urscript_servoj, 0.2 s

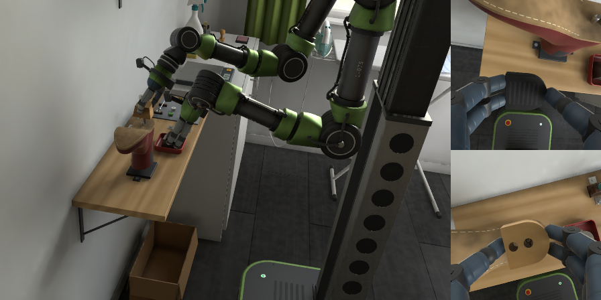R joints -24 15 93 21 -69 114, 615 16 1026, 40 -10 -91, -18 -98 3, 42, tips 0 -29 144, 12 29 146, -12 30 147. L joints 0 -8 115 45 -84 89, 496 130 1005, 39 -9 -92, 2 -99 10, 41, tips 0 29 144, 12 -28 146, -12 -28 146. Torso joints 772. Camera 278 1272 1674, 5 -86 -52, -99 -12 10
servoj([-0.4119, 0.2627, 1.6260, 0.3748, -1.2067, 1.9951]) # right
rq_move(170) # right
set_thumb([0.000, -0.029, 0.144]) # right
set_index([0.012, 0.029, 0.146]) # right
set_middle([-0.012, 0.030, 0.147]) # right
servoj([-0.0065, -0.1345, 2.0083, 0.7852, -1.4607, 1.5476]) # left
rq_move(173) # left
set_thumb([0.000, 0.029, 0.144]) # left
set_index([0.012, -0.028, 0.146]) # left
set_middle([-0.012, -0.028, 0.146]) # left
set_torso([0.772])

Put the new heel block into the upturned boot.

servoj([-0.4105, 0.2571, 1.6167, 0.3778, -1.1933, 1.9879]) # right
rq_move(201) # right
set_thumb([0.000, -0.003, 0.135]) # right
set_index([0.012, 0.006, 0.139]) # right
set_middle([-0.012, 0.005, 0.139]) # right
rq_move(203) # left
set_thumb([0.000, 0.004, 0.136]) # left
set_index([0.012, -0.005, 0.139]) # left
set_middle([-0.012, -0.006, 0.138]) # left
